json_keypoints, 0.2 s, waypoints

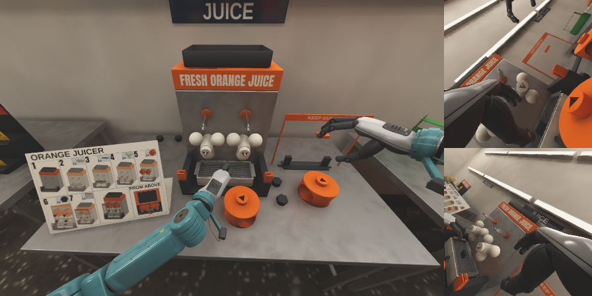R 497 -279 342, 45 37 -82, 63 52 58, 63, tips 15 8 124, 24 85 125, 6 86 125. L 517 15 160, 73 -9 -68, -59 42 -69, 61, tips 15 -9 124, 24 -85 125, 7 -85 125. Base. Head 3 39. Camera 165 4 595, 77 4 -63, 5 -100 0
{"right": {"points": [443.4, -323.4, 439.5, 470.9, -300.5, 317.8, 523.1, -258.0, 365.5], "thumb": [14.9, 8.2, 124.0], "index": [24.3, 85.4, 125.3], "middle": [6.3, 85.9, 124.9]}, "left": {"points": [430.0, 25.4, 242.3, 493.1, 31.9, 132.7, 541.1, -2.3, 188.2], "thumb": [14.6, -9.0, 124.4], "index": [24.1, -84.9, 125.1], "middle": [6.7, -85.1, 125.1]}, "base": [0.0, 0.0, 0.000], "head": [0.048, 0.687]}

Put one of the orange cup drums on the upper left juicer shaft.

{"right": {"points": [443.2, -323.2, 439.7, 470.7, -300.3, 317.9, 522.9, -257.8, 365.7], "thumb": [15.0, 7.6, 124.0], "index": [24.3, 86.0, 125.3], "middle": [6.3, 85.8, 124.9]}, "left": {"points": [437.2, 12.0, 248.5, 482.4, 19.3, 130.4, 537.2, -18.7, 177.0], "thumb": [14.7, -8.8, 124.4], "index": [23.3, -85.5, 125.1], "middle": [6.7, -85.3, 125.2]}, "base": [0.1, 0.1, 0.000], "head": [0.046, 0.687]}
